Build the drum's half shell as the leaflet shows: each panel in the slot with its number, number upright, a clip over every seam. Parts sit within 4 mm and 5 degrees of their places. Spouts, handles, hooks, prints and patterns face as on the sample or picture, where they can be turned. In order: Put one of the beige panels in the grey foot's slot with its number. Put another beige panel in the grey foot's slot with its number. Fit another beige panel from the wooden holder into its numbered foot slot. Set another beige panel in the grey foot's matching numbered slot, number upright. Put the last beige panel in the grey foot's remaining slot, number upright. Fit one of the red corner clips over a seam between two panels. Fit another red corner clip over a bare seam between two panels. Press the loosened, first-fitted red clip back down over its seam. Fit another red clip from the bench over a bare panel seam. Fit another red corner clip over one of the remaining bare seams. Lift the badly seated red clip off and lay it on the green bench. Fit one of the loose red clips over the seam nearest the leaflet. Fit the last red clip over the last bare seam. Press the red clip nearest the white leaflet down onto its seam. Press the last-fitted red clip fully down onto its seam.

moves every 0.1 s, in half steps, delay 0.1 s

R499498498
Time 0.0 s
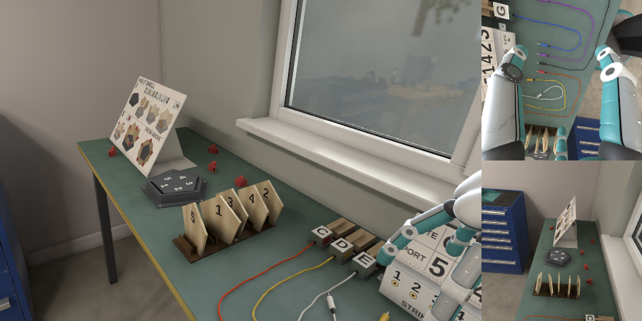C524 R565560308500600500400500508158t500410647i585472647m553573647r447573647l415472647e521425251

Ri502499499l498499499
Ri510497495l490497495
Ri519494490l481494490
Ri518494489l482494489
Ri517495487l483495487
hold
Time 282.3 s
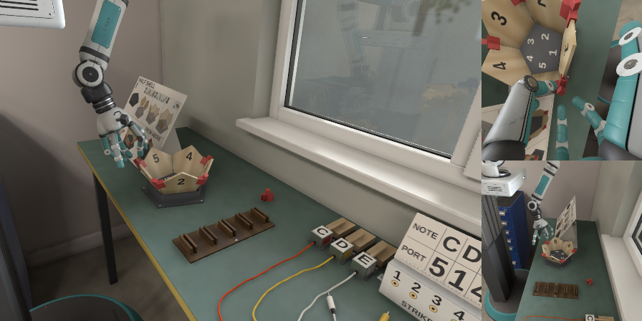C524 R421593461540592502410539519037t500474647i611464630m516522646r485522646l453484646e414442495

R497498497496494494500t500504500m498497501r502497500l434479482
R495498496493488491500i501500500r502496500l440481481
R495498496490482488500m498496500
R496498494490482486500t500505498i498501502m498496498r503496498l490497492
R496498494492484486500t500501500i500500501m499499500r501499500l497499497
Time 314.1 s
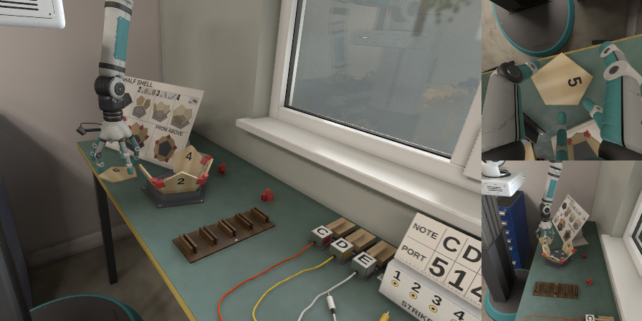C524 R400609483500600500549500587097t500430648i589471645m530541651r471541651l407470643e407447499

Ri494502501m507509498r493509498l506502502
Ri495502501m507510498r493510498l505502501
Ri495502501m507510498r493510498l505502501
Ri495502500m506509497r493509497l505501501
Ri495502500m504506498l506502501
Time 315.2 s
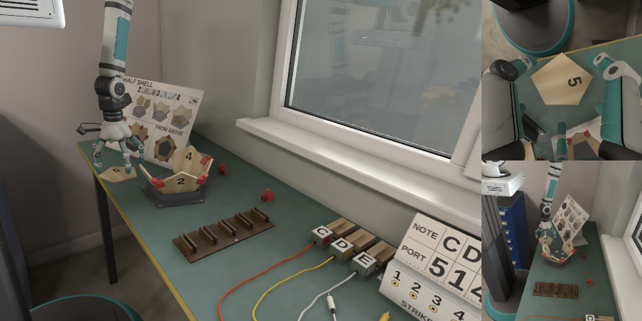C524 R400609483500600500549500587130t500427646i570477647m543559647r457559646l427476647e407447499

hold
hold
R499514497
R499532497
R499534497
R499528497
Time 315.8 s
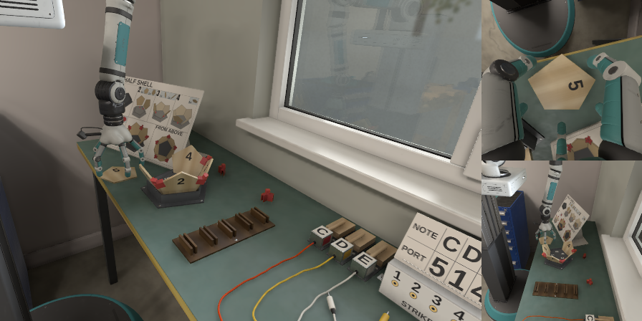C524 R400614483500600500549500587130t500427646i570477647m543559647r457559646l429477647e407450500

R499520497
R499516497
hold
hold
hold
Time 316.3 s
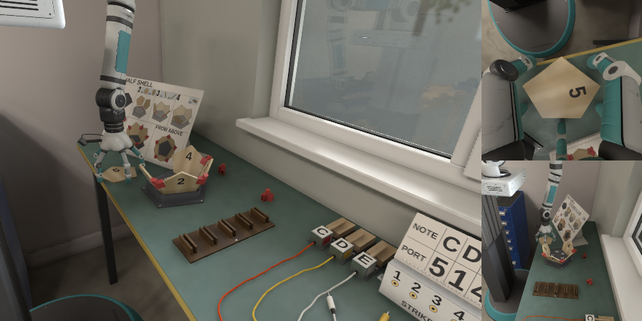C524 R400619483500600500549500587130t500427646i570477647m543559647r457559646l429477647e407456500

Rt500508500i492503500m495494500r505493500l508503500
hold
Ri494502500
hold
Rm500499500
Rl501500500
R501500498
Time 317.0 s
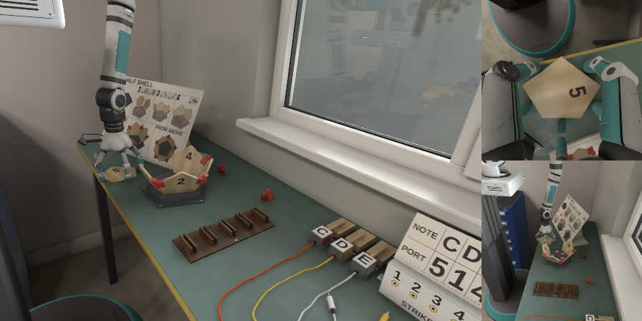C524 R400619483500600500549500587115t500434646i563480647m539553647r461553646l437480647e407456500

hold
Ri499500500
Ri498500500
Ri497501500
Ri496501500
R500498496500498500500l501500500
R498498495500488500500i497501501
R494500493500478500500i500500501
R490500492500472500500i502499500
R489500489500468500500i505497500
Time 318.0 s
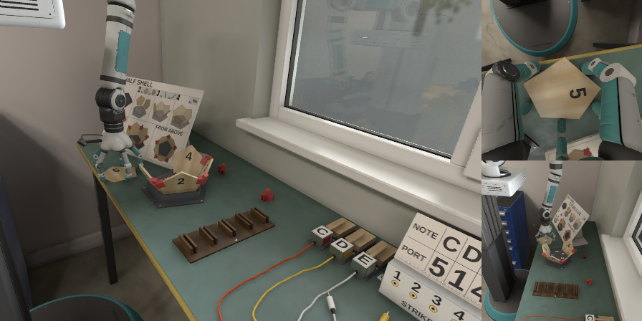C524 R400619482500600500542500591115t500434646i559482647m539553646r461553646l438480647e407456500

R491500490501466498500i507495499l499500500
R491500490501466498500i507495499
R491498490500466500500i502499500l499501500
R491498490500466500500i498502500m500499500
R492500493500466500500i496503500
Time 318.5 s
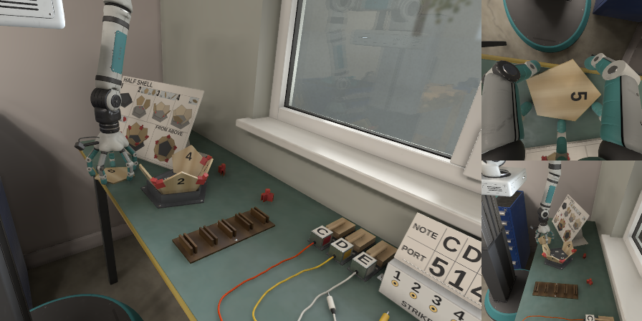C524 R397619480500600500511500599115t500435646i567477646m539554646r461553646l438480647e405457501

R494500493500466500500
R494498493500466500500l501499500
R494498493500466500500
R494500493500466500500
R494500493500466500500
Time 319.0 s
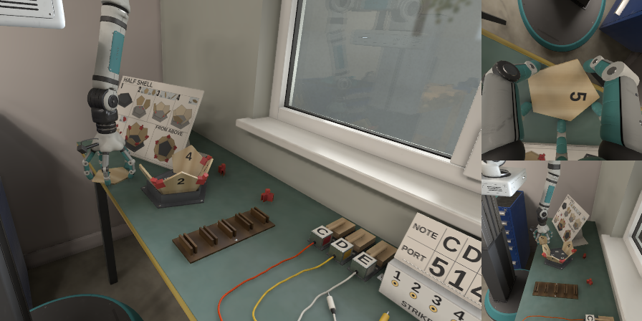C524 R395619479500600500478500598115t500435646i563479646m539553646r461553646l438479647e403457502

R494498493500466500500l500501500
R494498493500466500500l500502500
R494500493500468500500
R494500493500468500500l500501500
R496498494500472500500
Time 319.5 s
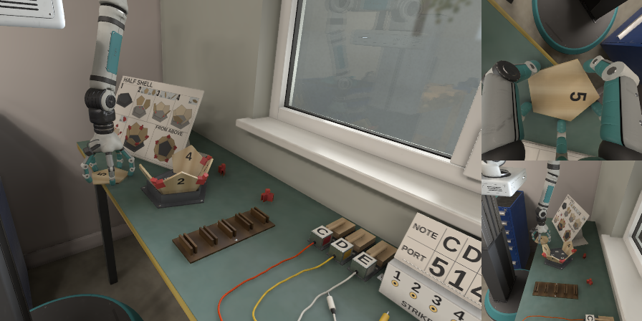C524 R394619478500600500448500586115t500434646i563479646m539553646r461553646l437480646e402458502

R496498494500478500500l501500500
R497500497500486500500
hold
hold
Rt500492500i505498500m503505500r496507500l495498500
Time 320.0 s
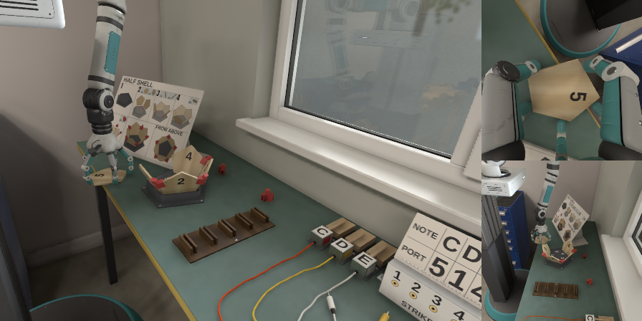C524 R393619477500600500434500575115t500434646i563479646m539553646r461553646l438480646e401458502

Rt500487499r494509499l492497500
Rt500492500m503504500r493510499l491497500
Rt500499500r496504499l492497499
Rt500504500r500499500l496499499
Rr502496501l501501500
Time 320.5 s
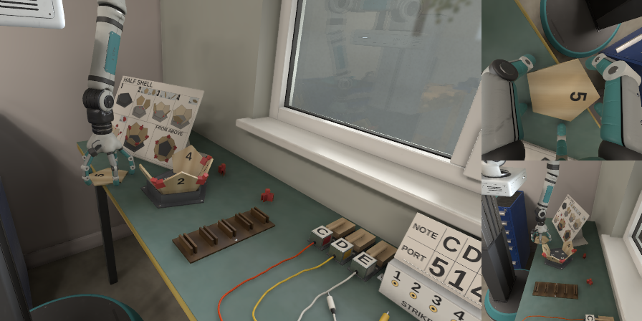C524 R393619477500600500434500575132t500425646i568478646m542558647r455562645l428476646e401458502

Rt500502500r503497501l504502501
Rr502498501
Rr503498501l503501500
Rl504501500
Rr503497500
Rl501500500
R501496498r502497500
R501478498r501498501l499500500
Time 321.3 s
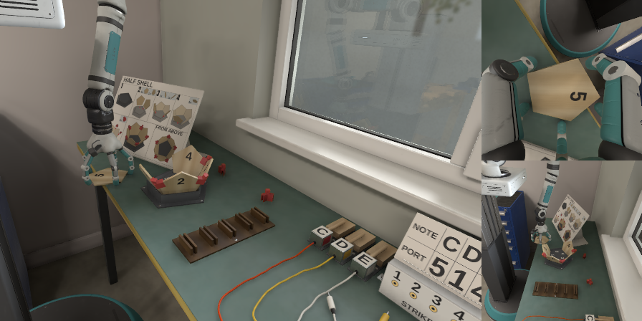C524 R393619477500600500434500575126t500428646i568478646m542558647r459557646l433478646e401458502

R499460497r499501500
R500454496
R499458497
R501474498r499501500
Rr499501500
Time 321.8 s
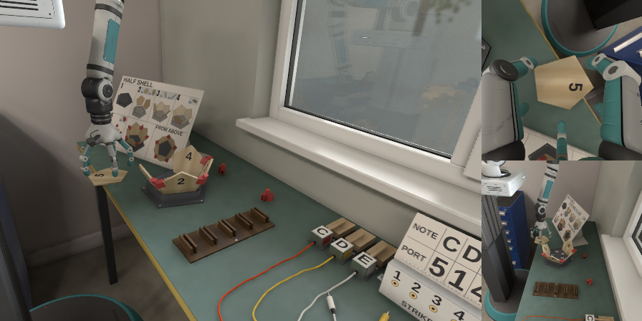C524 R393610477500600500434500575126t500428646i568478646m542558647r459557647l433478646e401449502

hold
hold
R484502498493502506500t500505500i544486484m498497500r502497500l456485484
R469504497482502513500t500508500i545486483m496494500r504494500l455485483
R460506498471494508500t500510500m494492500r506492500l466489483
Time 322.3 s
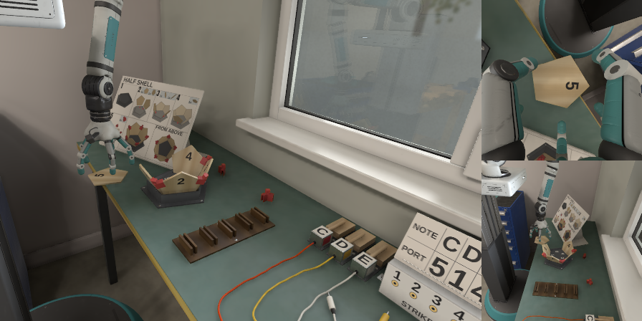C524 R390609477497600496435501576123t500431646i592470642m541556646r459556647l407470643e400448502

R456506498467486502500t500509500m493491500r507491500
R462504498475484499500m493491500r507491500
R480502497485486494500m493491500r507491500
R490502494490488492500t500504500m493491500r507490500
R491502496492490493500t500506500m493490500r507490500
